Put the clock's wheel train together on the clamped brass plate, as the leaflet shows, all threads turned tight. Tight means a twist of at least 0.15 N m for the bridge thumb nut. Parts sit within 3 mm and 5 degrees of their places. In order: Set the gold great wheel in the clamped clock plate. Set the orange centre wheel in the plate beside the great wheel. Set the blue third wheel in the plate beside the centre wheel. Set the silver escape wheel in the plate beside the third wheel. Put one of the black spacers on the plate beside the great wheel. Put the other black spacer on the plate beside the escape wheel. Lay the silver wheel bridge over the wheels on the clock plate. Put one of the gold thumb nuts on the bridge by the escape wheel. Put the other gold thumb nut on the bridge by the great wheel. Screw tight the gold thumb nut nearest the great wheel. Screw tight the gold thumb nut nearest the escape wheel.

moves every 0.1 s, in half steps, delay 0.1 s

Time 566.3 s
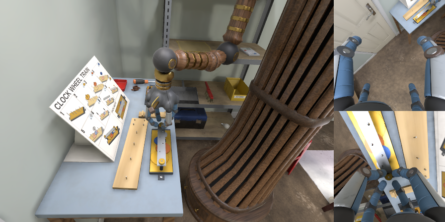C538 R500624389499600501445499583030t500475679i524500679m500525679r475500679e578567458 L579499247449586497492498600195t500610679i610500679m500390679r390500679e672522272

R502500503500410500500
R502500503500408500500
R501500502500408500500
R501498502500408500500
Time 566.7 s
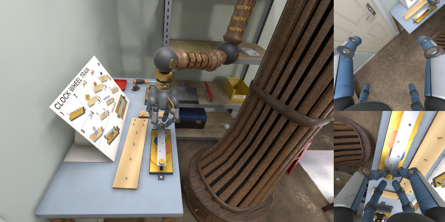C538 R501624389499600500404499528030t500475679i524500679m500525679r475500679e578568458 L579499247449586497492498600195t500610679i610500679m500390679r390500679e672522272

R502498503500410500500
R502500503500410500500
R501500502500408500500
R501500502500408500500
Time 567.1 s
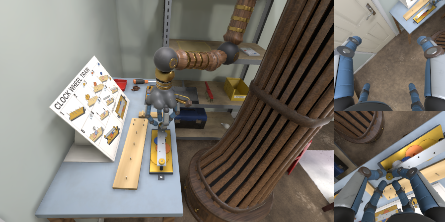C538 R501624389499600499409499458030t500475679i524500679m500525679r475500679e578568458 L579499247449586497492498600195t500610679i610500679m500390679r390500679e672522272

R501502502500408500500
R502502503500408500500
R502500503500408500500
R501500502500420500500
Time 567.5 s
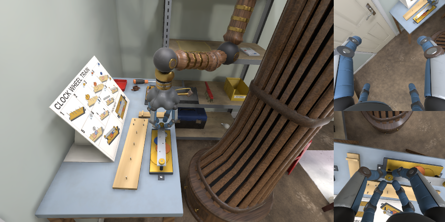C538 R501625389500600499459499409030t500475679i524500679m500525679r475500679e578568458 L579499247449586497492498600195t500610679i610500679m500390679r390500679e672522272

R501502502500456500500
R501504502
hold
hold
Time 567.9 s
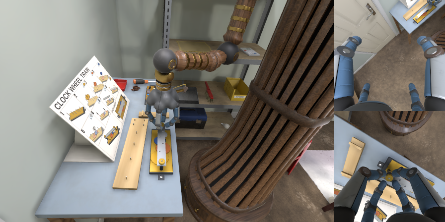C538 R501626388500600499477499403030t500475679i524500679m500525679r475500679e578568458 L579499247449586497492498600195t500610679i610500679m500390679r390500679e672522272

Rt500501500i499500500m500498500r501500500
R501498504500504500500t500505500i495500500m500494500r505500500
R501498504500510500500
R501500502500522500500t500505500i495500500m500494499r505500500
R501500502500552500500t500505500i495500500m500494499r505500500
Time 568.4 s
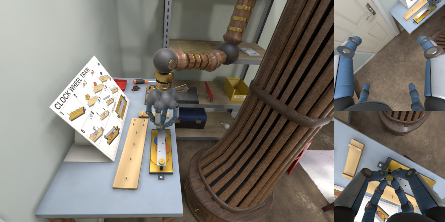C538 R501626389500600499469499405020t500480679i520500679m500520679r479500679e578568458 L579499247449586497492498600195t500610679i610500679m500390679r390500679e672522272

R502498503500578500500t500501500i495500500m500499499r502500500
R502500503500588500500t500503498i494501497m499494497r505499497
R500500503500590500500t500509494i487502491m498485491r514498491
R500500503500580500500t500514492i480502487m498477487r522498487
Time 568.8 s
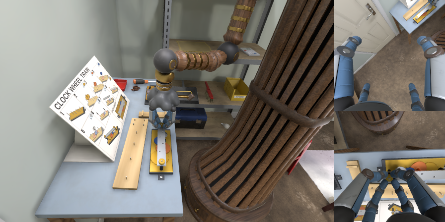C538 R501626389500600500418500443017t500482678i518498679m502519679r481502679e578568458 L579499247449586497492498600195t500610679i610500679m500390679r390500679e672522272

R501498502500570500500t500514492i479504487m496477486r521497487
R501498502500566500500i480506488m494478487r520495488
R501504504500564500500t500511494i485504491m496483490r518496490
R503506505500564500500
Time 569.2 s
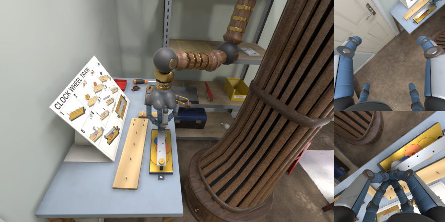C538 R501625388500600500400499491005t500488675i513497676m504513676r485504676e578567458 L579499247449586497492498600195t500610679i610500679m500390679r390500679e672522272

R501500502500498500500i485503491m496484490r517496490
hold
hold
hold
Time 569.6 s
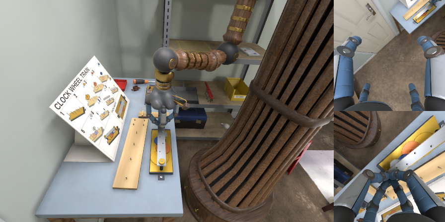C538 R500624388500600500400500491005t500487675i513498676m503512676r485503677e578567458 L579499247449586497492498600195t500610679i610500679m500390679r390500679e672522272

hold
R501500504t500508495r517497489
Rt500503497i490502493m497490493r512497492
Rt500492501i505502499m497505499r498497498
Rt500487502i519502503m497519503r484497502
R502498503t500480504i522502504m498523504r480498503
R501494502t500483503i517501504
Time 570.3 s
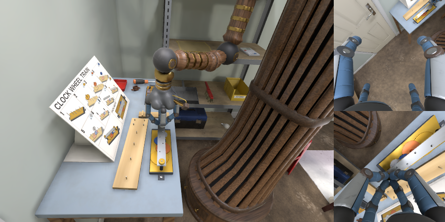C538 R500625388500600500400500491025t500478677i523499676m500522677r477500677e578568458 L579499247449586497492498600195t500610679i610500679m500390679r390500679e672522272

R501492502t500491501m500508501
R501486502
R501474502497498502500
R502460503493498507500
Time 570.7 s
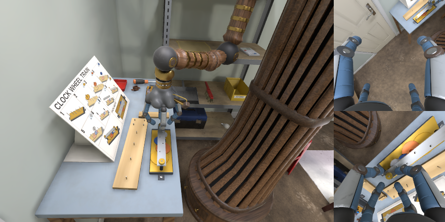C538 R500622388499600500400499490049t500465678i535500679m500534679r465500679e578568458 L579499247449586497492498600195t500610679i610500679m500390679r390500679e672522272

R505448507489496515500
R509444509483494522500
R514444512480494524500
R517446517480494524500
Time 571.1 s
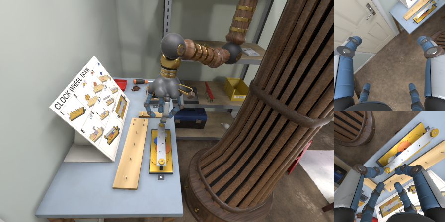C538 R501611389487599489402485488050t500465678i535500679m500535679r465500679e589568464 L579499247449586498492498600195t500610679i610500679m500390679r390500679e672522272

R522448521480492524500
R524452520480492524500
R519464516485496520500
R512478514490498514500
